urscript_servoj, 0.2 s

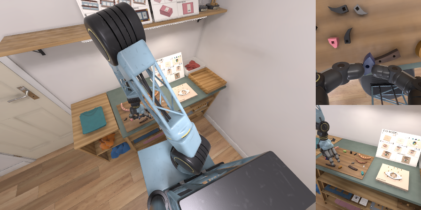R joints -32 35 -14 131 31 17 87, 507 163 77, 0 0 -100, -10 -100 0, 11, tips 0 -19 158, 30 100 174, 0 15 161, -30 101 174. Torso joints 522. Camera 9 177 904, 55 -21 -81, -36 -93 0
servoj([-0.5651, 0.6161, -0.2472, 2.2876, 0.5361, 0.2908, 1.5135])
rq_move(237)
set_thumb([0.000, -0.019, 0.158])
set_index([0.030, 0.100, 0.174])
set_middle([0.000, 0.015, 0.161])
set_ring([-0.030, 0.101, 0.174])
set_torso([0.522])

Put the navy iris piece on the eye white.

servoj([-0.4532, 0.6234, -0.2717, 2.2784, 0.5422, 0.3045, 1.4730])
rq_move(255)
set_thumb([0.000, -0.012, 0.155])
set_index([0.030, 0.097, 0.175])
set_middle([0.000, 0.004, 0.155])
set_ring([-0.030, 0.098, 0.175])
